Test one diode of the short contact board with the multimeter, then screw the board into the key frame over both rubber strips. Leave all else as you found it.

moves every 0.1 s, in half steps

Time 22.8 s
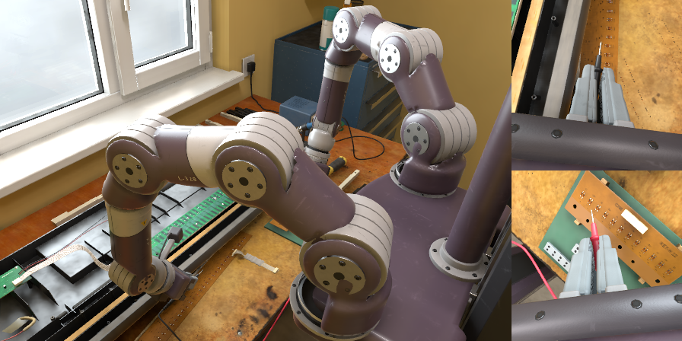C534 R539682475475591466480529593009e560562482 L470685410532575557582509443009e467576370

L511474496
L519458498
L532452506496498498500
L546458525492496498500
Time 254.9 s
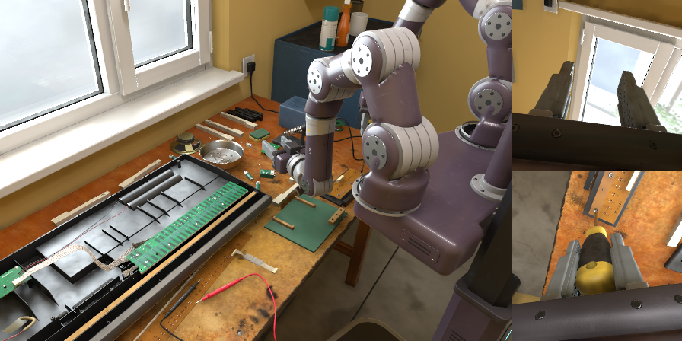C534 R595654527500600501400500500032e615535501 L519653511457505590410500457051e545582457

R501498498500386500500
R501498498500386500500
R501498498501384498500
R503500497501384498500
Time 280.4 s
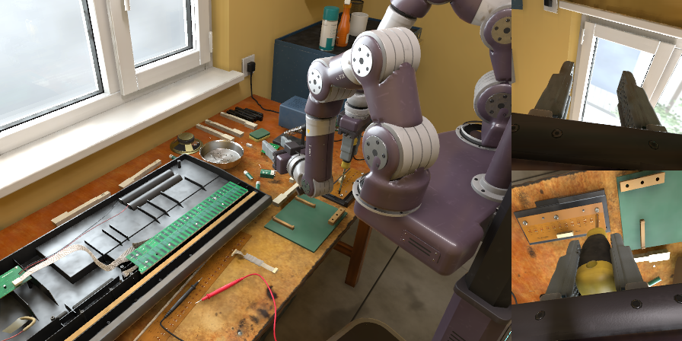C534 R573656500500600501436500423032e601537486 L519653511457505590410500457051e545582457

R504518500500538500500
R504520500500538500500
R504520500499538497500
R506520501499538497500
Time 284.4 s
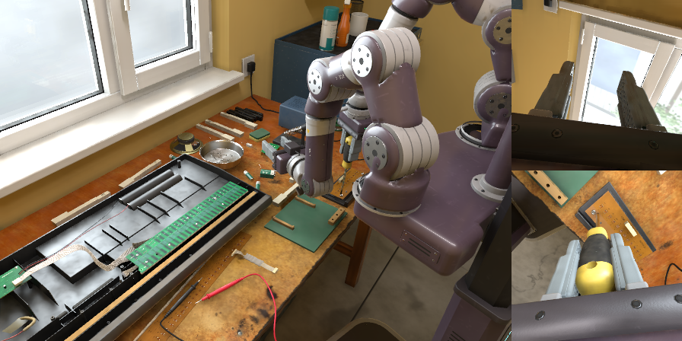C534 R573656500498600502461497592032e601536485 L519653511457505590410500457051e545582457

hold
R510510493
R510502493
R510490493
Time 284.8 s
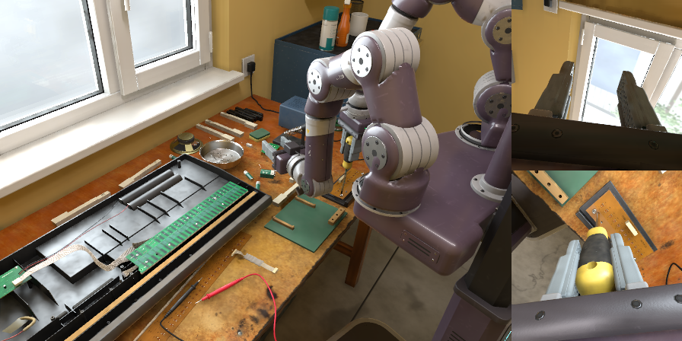C534 R574656500499600501461499592032e602536485 L519653511457505590410500457051e545582457

R504480495499496497500
R498474495499474502500
R494478493500448504500
R494484495498432504500
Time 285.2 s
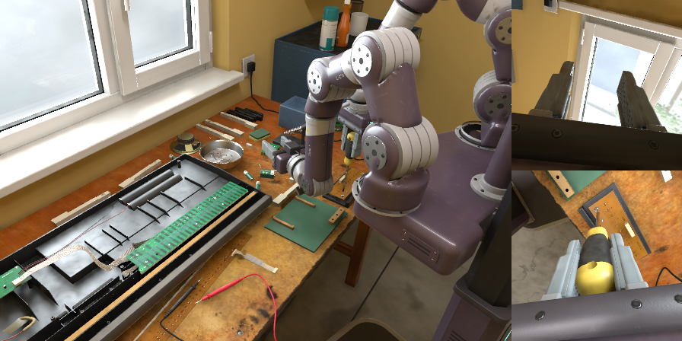C534 R573652499499600500445499584032e604534484 L519653511457505590410500457051e545582457

R497492497499428502500
R500496500500440500500
R503498499500458500500
R503498499500478500500
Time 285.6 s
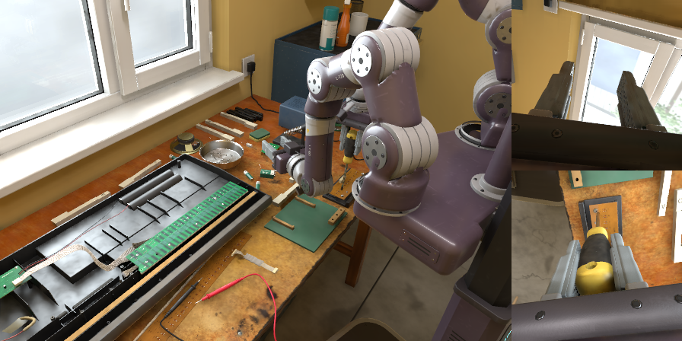C534 R573651499499600499415499553032e605533484 L519653511457505590410500457051e545582457

hold
hold
hold
R503506497
R507512494501502498500
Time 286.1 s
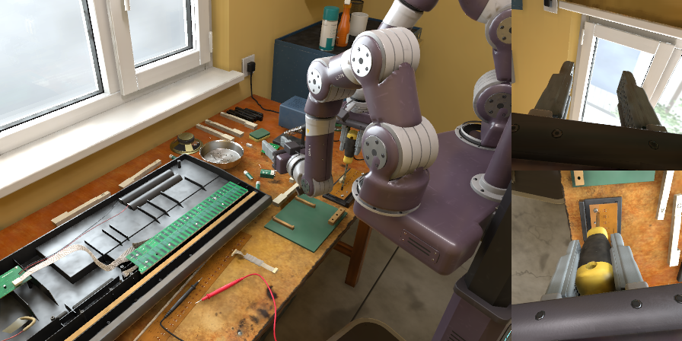C534 R573652499499600499414499551032e604533484 L519653511457505590410500457051e545582457

R507516494
R503516497
R501516498
R500514500
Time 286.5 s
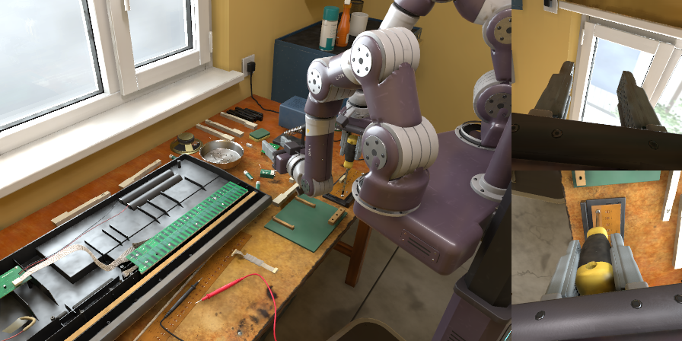C534 R574655498500600499414500551032e602536485 L519653511457505590410500457051e545582457

R503510499
hold
hold
hold
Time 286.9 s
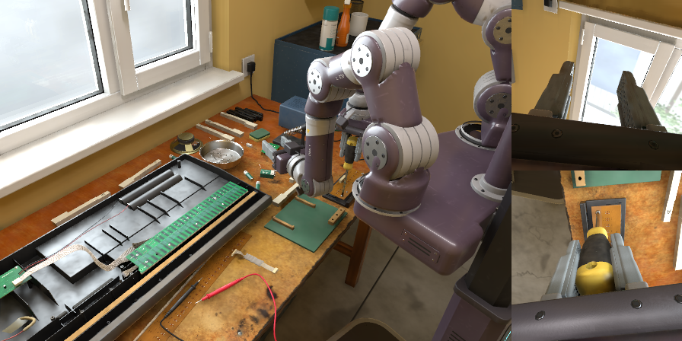C534 R574656498500600499414500551032e602536485 L519653511457505590410500457051e545582457

R501508498498514499500
R501512498500528500500
R503516499500536500500
R503520499499536502500
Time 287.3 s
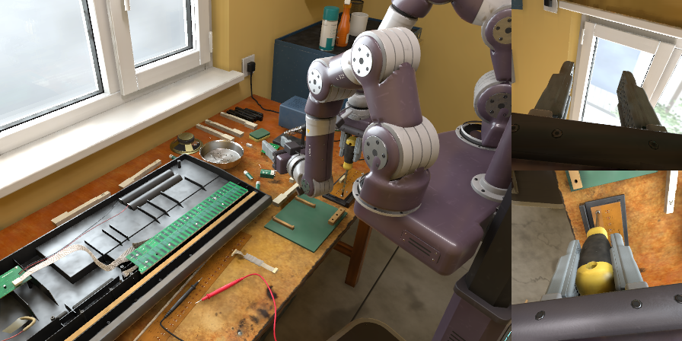C534 R573656498500600500423500564032e601536485 L519653511457505590410500457051e545582457

R503520499499536502500
R503520499500536500500
R503520499500538500500
R503520499500538500500
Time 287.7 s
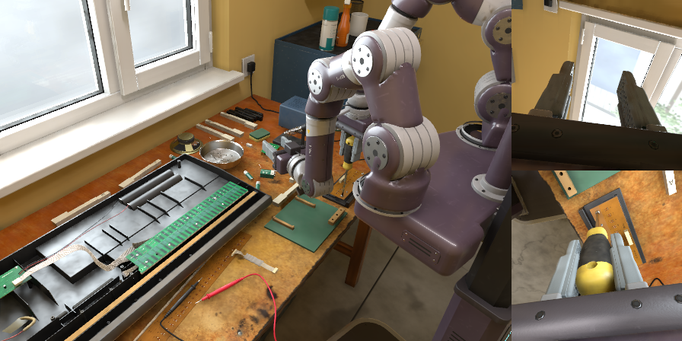C534 R573656498500600500442500582032e601536485 L519653511457505590410500457051e545582457

R504520500499538502500
R504520500499538502500
R504520500500538500500
R503520499498538499500
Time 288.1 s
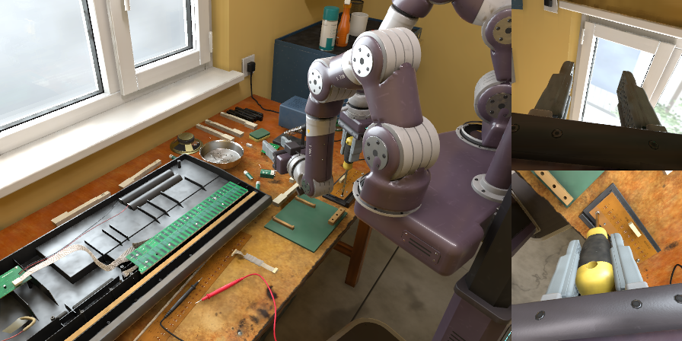C534 R573656498499600500465500594032e601536485 L519653511457505590410500457051e545582457

R503520499498538499500
R504520500500538500500
R504520500500540500500
R504520500500538500500
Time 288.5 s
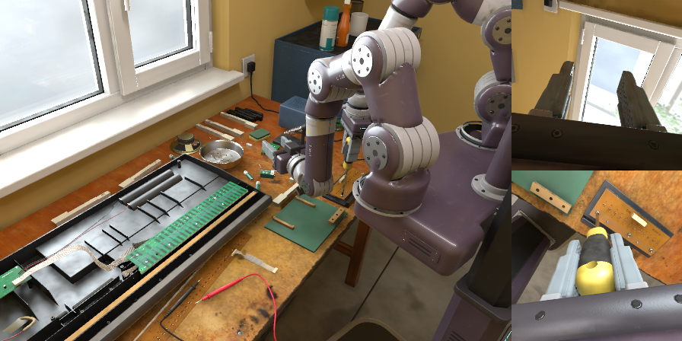C534 R573656498499600500490500600032e601536485 L519653511457505590410500457051e545582457

R504520500498524499500
hold
hold
R503520497500504500500
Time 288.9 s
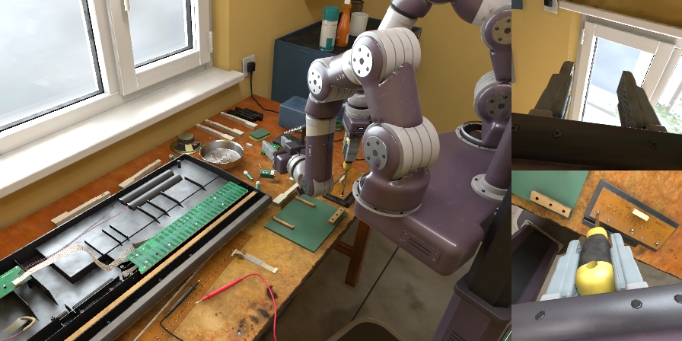C534 R573656499499600500500500600032e601536485 L519653511457505590410500457051e545582457

hold
hold
R505512498498488499500
R505506498498478499500
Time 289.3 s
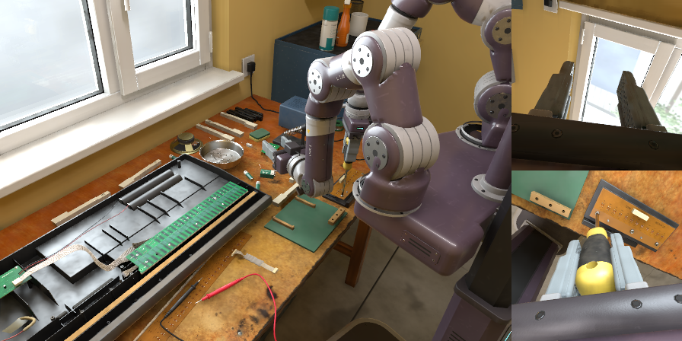C534 R573656499499600500497500600032e601536485 L519653511457505590410500457051e545582457

R505500498498480499500
R505492498
R503484497
R502478496
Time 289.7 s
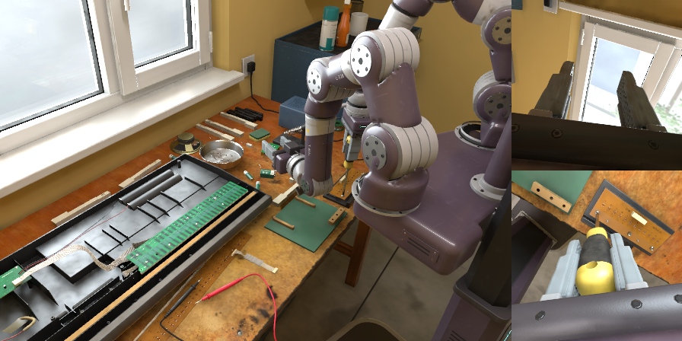C534 R573655499499600499489500599032e602535485 L519653511457505590410500457051e545582457

R501478498
R501480498
hold
R503496499
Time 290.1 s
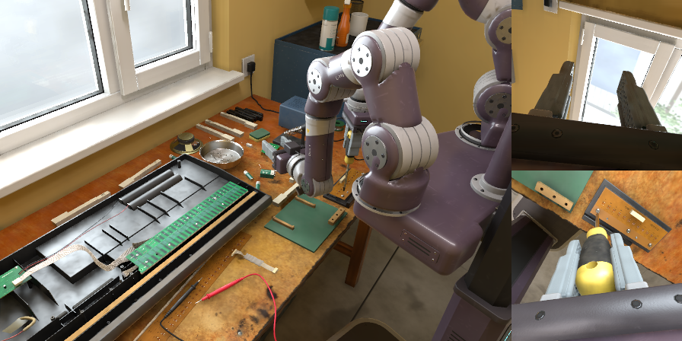C534 R573651498499600500489500599032e604533484 L519653511457505590410500457051e545582457

hold
hold
R499498502500486500500
R497496505500466500500
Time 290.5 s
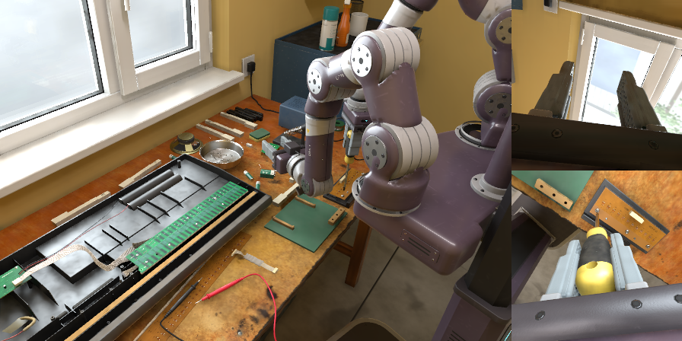C534 R573651499499600499482501598032e604533484 L519653511457505590410500457051e545582457

R494494513502438501500
R492492516502416501500
R491490520500402500500
R491490520500398500500
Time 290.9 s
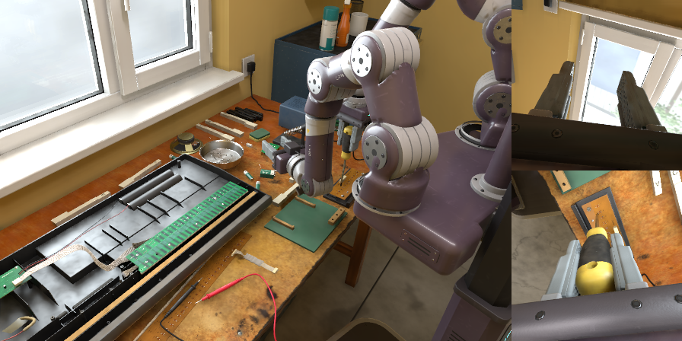C534 R571649503500600499428500570032e604533485 L519653511457505590410500457051e545582457

R491492520500400500500
R491494520502404501500
R491494520502402501500
R490494522500398500500
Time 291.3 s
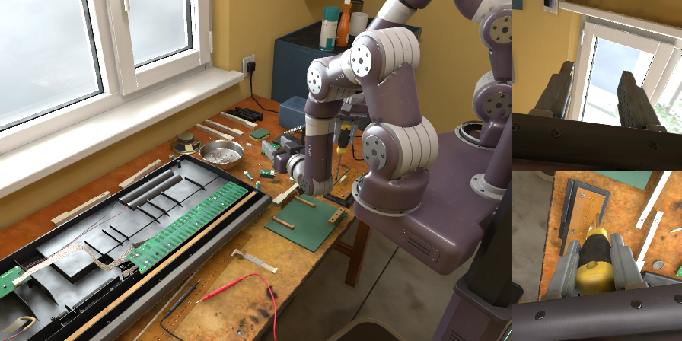C534 R569648507500600500400500506032e604534487 L519653511457505590410500457051e545582457

R490494522500396500500
R490496522500396500500
R491496520502396501500
R491496520502396501500
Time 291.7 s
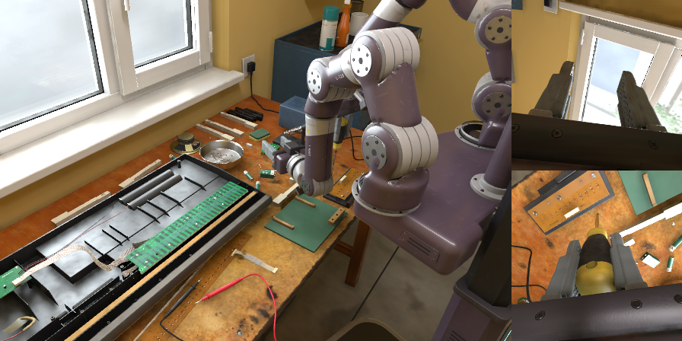C534 R567648512500600500423500436032e603535490 L519653511457505590410500457051e545582457

R491496520500396500500
R490496522500396500500
R490496522500396500500
R491498520502396501500
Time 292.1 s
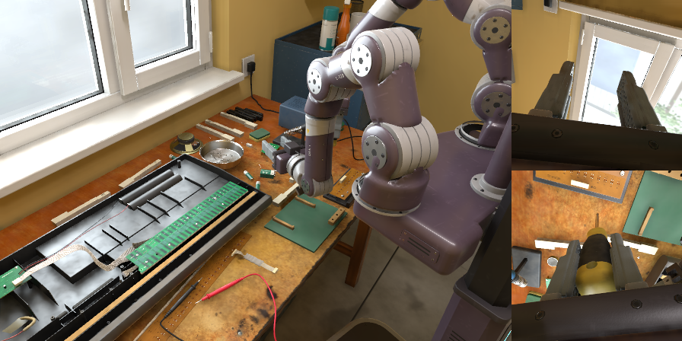C534 R565647517500600500488500401032e602536492 L519653511457505590410500457051e545582457

R491496520502394501500
R488496521500396500500 L504498500
R491496520500400500500 L517498506500504500500
R491496520499404502500 L538500513500510500500
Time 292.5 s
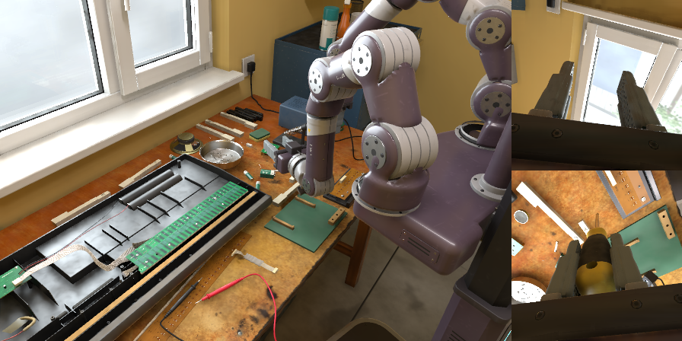C534 R562647521500600500558500418032e600538494 L521653512458505591409500458051e546582458

R491498520501402503500 L566500524500518500500
R491498520502398501500 L593498532500526500500
R491496520502398501500 L610498533500530500500
R492496518500406500500 L615498528500530500500
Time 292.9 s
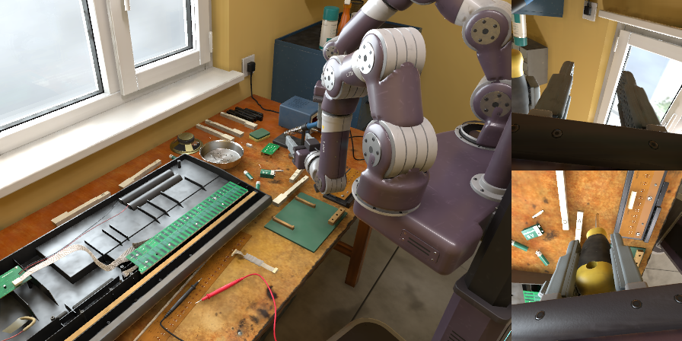C534 R560647526500600500597500477032e599539496 L541653518475505597403500475051e554582461

R493496515500426500500 L608500523500528500500
R496498509502450501500 L595498519500526500500
R498498504501476503500 L568500520500520500500
L542500524500512500500
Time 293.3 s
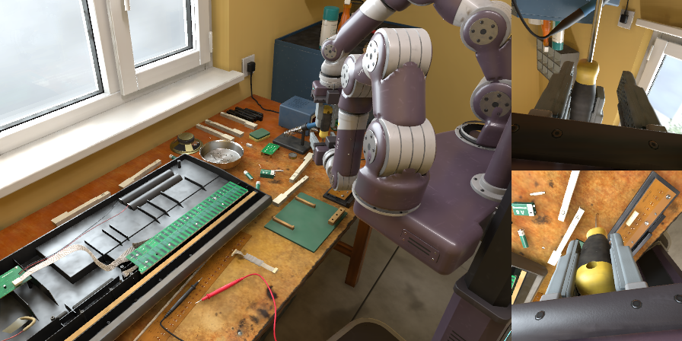C534 R559647528500600500600500508032e599540498 L558653523490506599401500490051e563582463

R501498498500500500500 L518500528500506500500
L505498528
L499500522
L499500513500502500460
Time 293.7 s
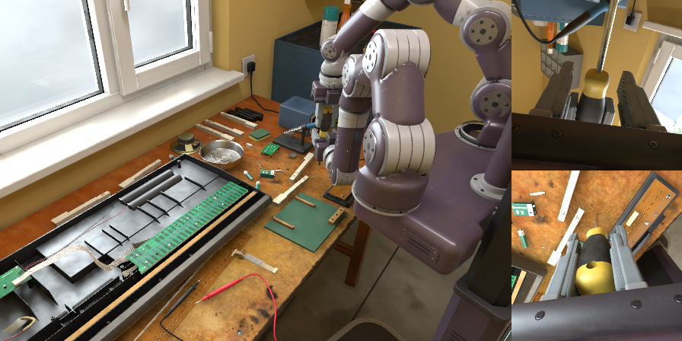C534 R559647528500600500600500508032e599540498 L559653529492505600400500492051e564583464

L500498504500500500460
L502498501500500500460
R501498498500500500500 L501498498500500500490
L501498498500500500490
L501498498500500500490
hold
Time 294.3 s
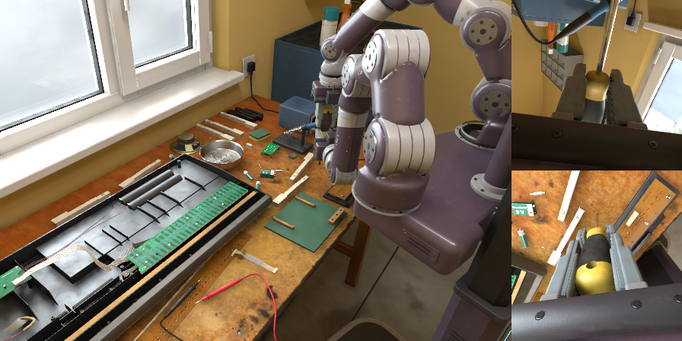C534 R559647528500600500600500508032e599540498 L559653529492506600400500492026e564583464

hold
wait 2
R501498498500500500528
hold
hold
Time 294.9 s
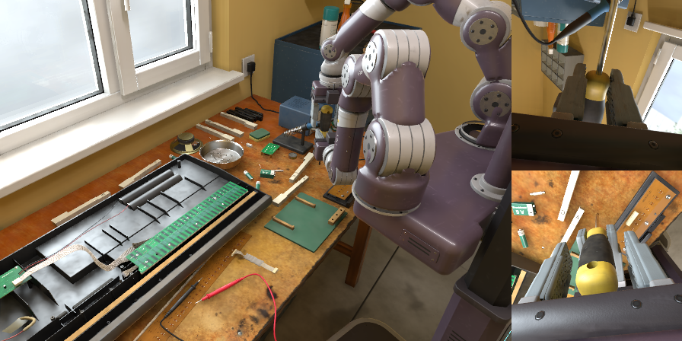C534 R559647528500600500600500508060e599540498 L559653529492506600400500492026e564583464

hold
R501492498
R501482498
R501466498
R502448496
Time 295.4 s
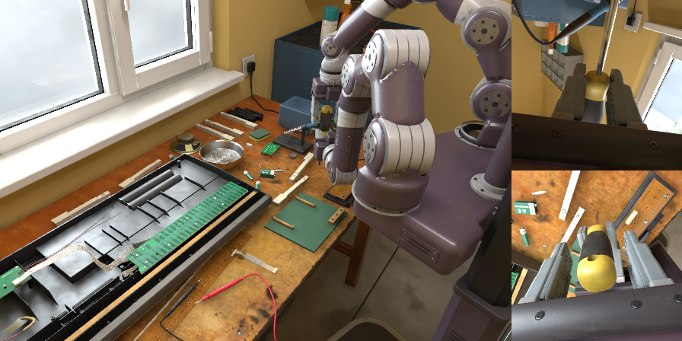C534 R559643528500600500600500508060e600538497 L559653529492506600400500492026e564583464

R504438500
R512436503
R529448513 L501498498497500501500
R551466528 L501500498494500504500
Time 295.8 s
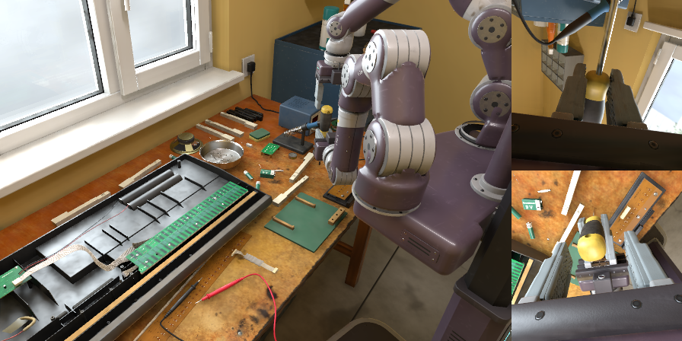C534 R562631529500600501600500508060e606532494 L559653529492506600400500492026e564582464

R569482541 L501504498485500509500
R582492546 L500508496475502511500
R588498549 L500508496470502513500
R589500550 L499508493467502514500
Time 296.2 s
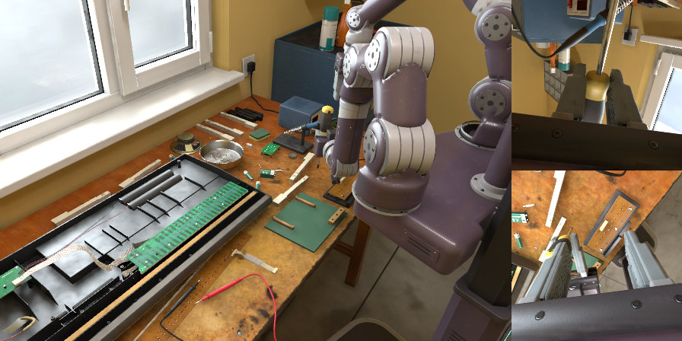C534 R578629538499600500600501508060e615529497 L559655529492521598401492494026e564576464

R589498552 L497510492466504513500
R590498552 L495512491466504513500
R587498551 L494514489466506513500
R584500547 L495516487464506512500
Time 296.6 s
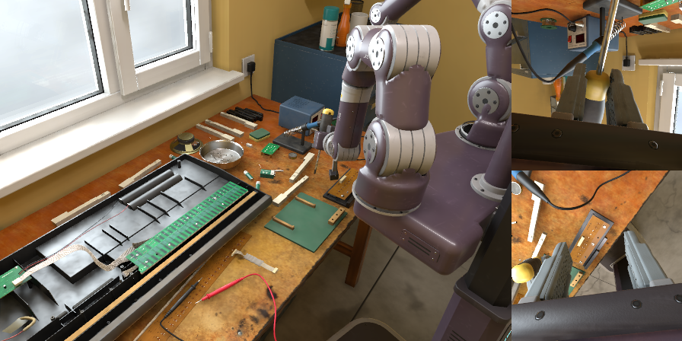C534 R596629549499600500600501508060e623528502 L558658527492543590402482500026e564566462

R570500539 L494518484464506512500
R549498527 L494518484464508512500
R528498515 L493520481465508510500
L493520481465510510500
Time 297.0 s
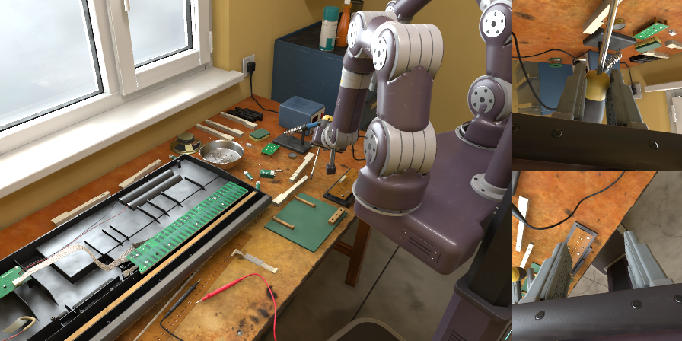C534 R607629556500600500600500508060e627529505 L557662524492565576404475511026e563559462

L493522481464510507500
R501498498 L495524482464512507500
R501498498 L496526485465512508500
L498526486466512506500
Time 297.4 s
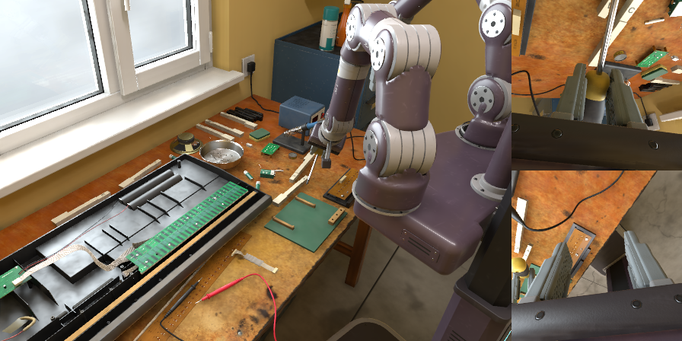C534 R608629556500600500600500508060e627529505 L556668521494582557407474526026e562557463

L499524488467512505500
L502526492468514503500
L506530496468516503500
L508530502468518503500
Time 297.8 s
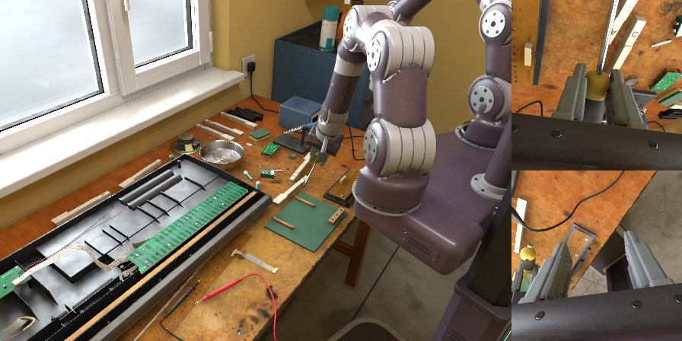C534 R608629556500600500600500508060e627529505 L556674520496593537411480541026e562559468

Re499502502 L515532507470518504500e505526546
L520532514471520502500
L527534523471522500500
L535534534474522499500
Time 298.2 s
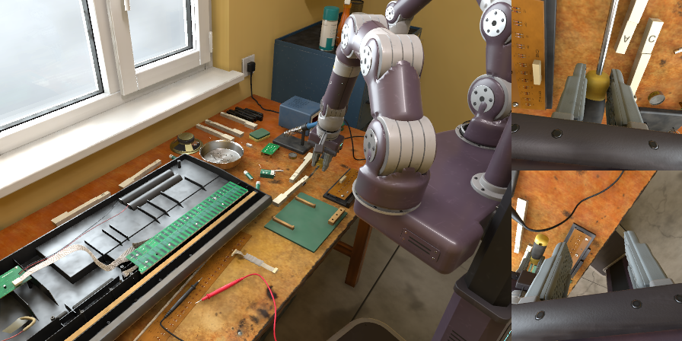C534 R608629556500600500600500508060e627529505 L560681523498599515419490557026e563566477

L540536543478522501500
L542536548482520501500
L534534540487516499500
L522532523
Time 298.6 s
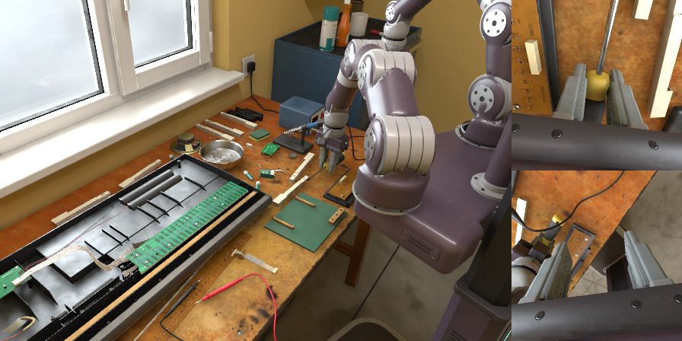C534 R608629556500600500600500508060e627529504 L568689533500600500428500569026e568582484

L509528509500504500500
L502520501
L498512499
L498508499
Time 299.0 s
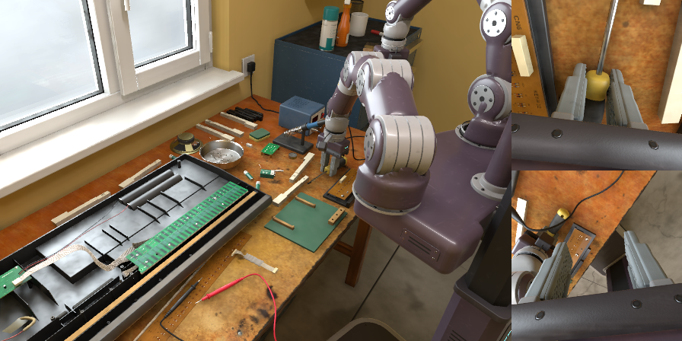C534 R608629556500600500600500508060e627529504 L569694534500600500429500570026e569588485

hold
hold
L499500497500500500519
hold
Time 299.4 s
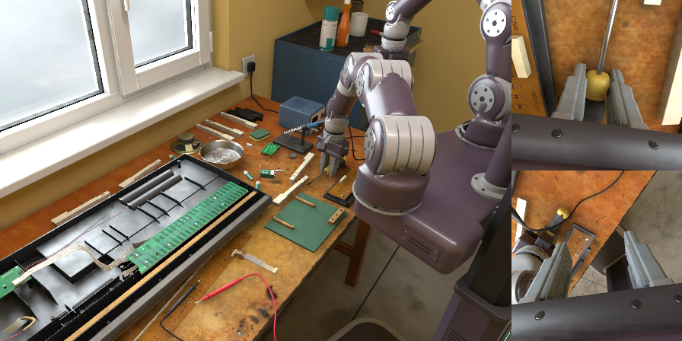C534 R608629556500600500600500508060e627529505 L569695534500600500429500570034e569589485

hold
hold
L500496496
L498490495
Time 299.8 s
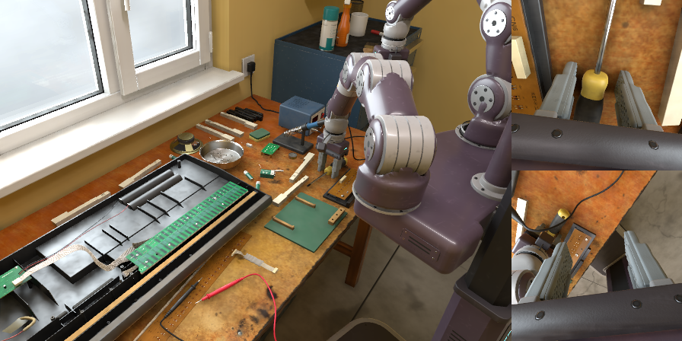C534 R608629556500600500600500508060e627529504 L569695534500600500429500570045e569589485

L496480494
L492464490
L490452484
L489442482500498500500
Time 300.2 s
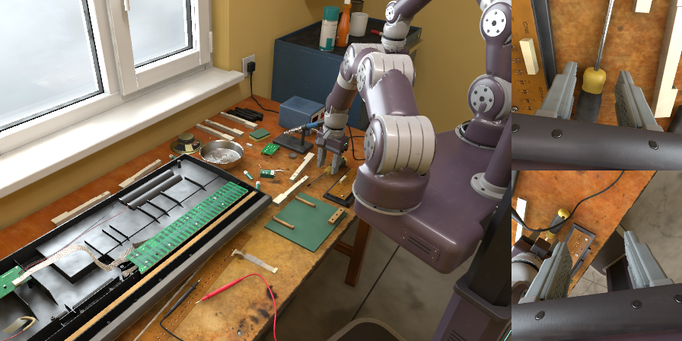C534 R608629556500600500600500508060e627529505 L568688533500600500429500570045e568582484

L496440476500496500540
L517452464498492499540
L540472450498488499532
L554494450500484500500
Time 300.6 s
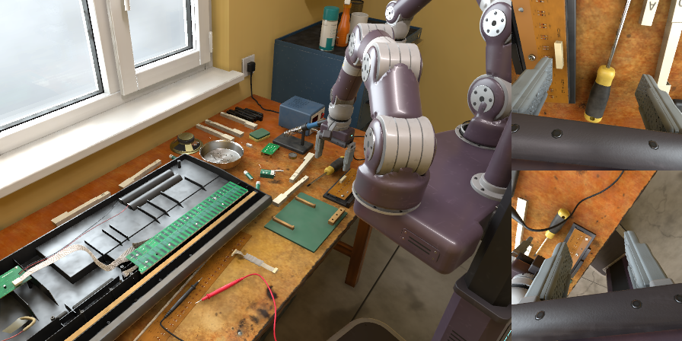C534 R608629556500600500600500508060e627529505 L571679526500600500425500566094e570570480

L552508454500484500500
L535514468
L516512483498496499500
L504506495
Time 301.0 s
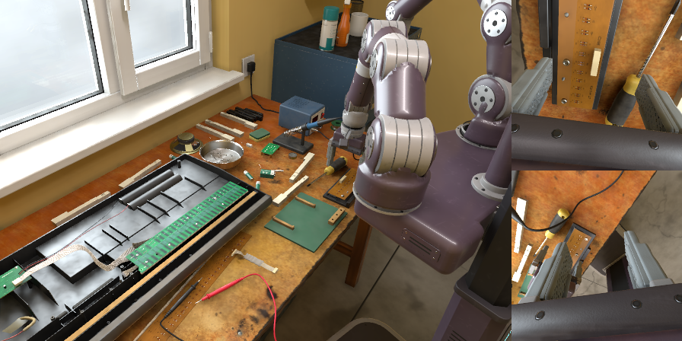C534 R608629556500600500600500508060e627529505 L579682519500600500420500560094e575569479

hold
hold
hold
hold
L501500498500500500460
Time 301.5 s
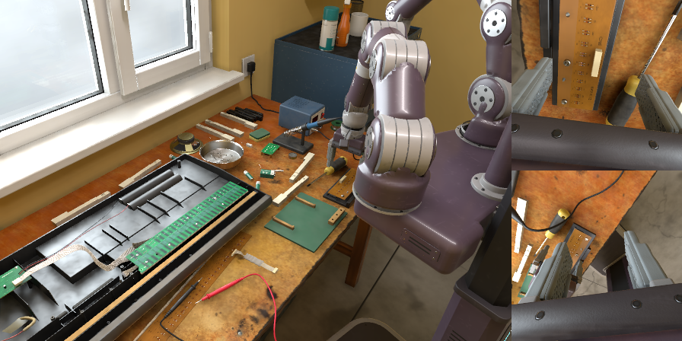C534 R608629556500600500600500508060e627529505 L579682520500600500420500560094e575569479

L499504497500500500460
L500508496500500500460
L500512496500500500470
L502514496
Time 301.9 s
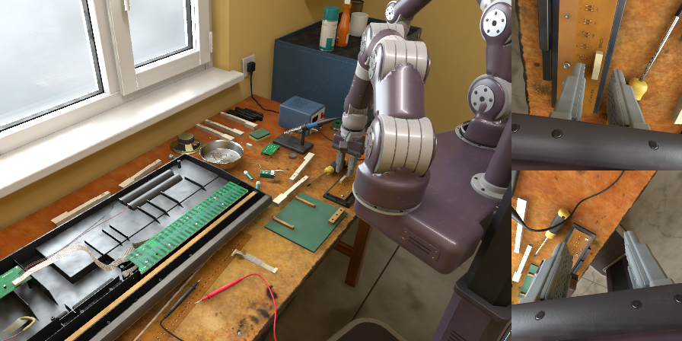C534 R608629556500600500600500508060e627529505 L579684519500600500420500560024e575570479

L500516496
L500516496
L499516497
L501516498
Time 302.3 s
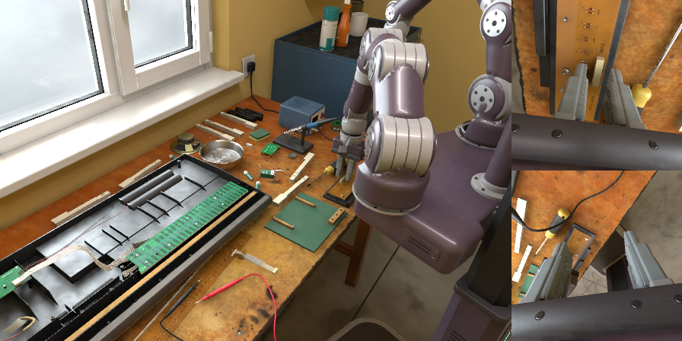C534 R608629556500600500600500508060e627529505 L579688519500600500420500560024e575573480

L499516497
L499510497
L499506497
hold
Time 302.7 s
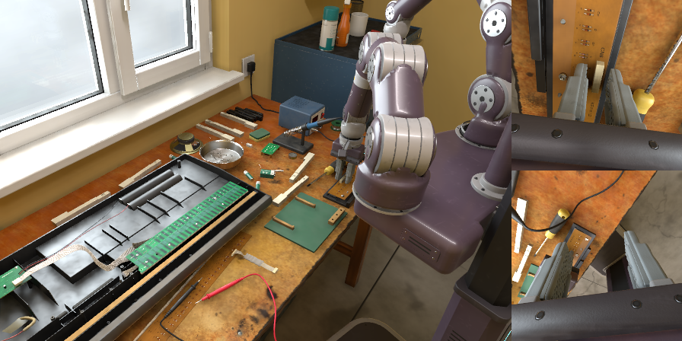C534 R608629556500600500600500508060e627529505 L579690519500600500420500560024e575576481

hold
L501500498500498500476
hold
hold
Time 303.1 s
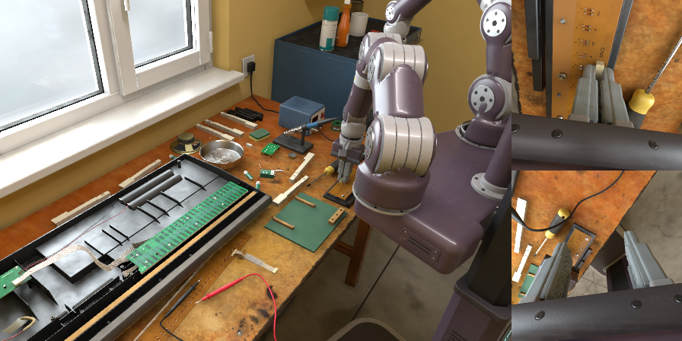C534 R608629556500600500600500508060e627529505 L579690519500600500420500560007e575576481

L499500497
L499498497
L498496499
L496490500
L495480502
L494474504
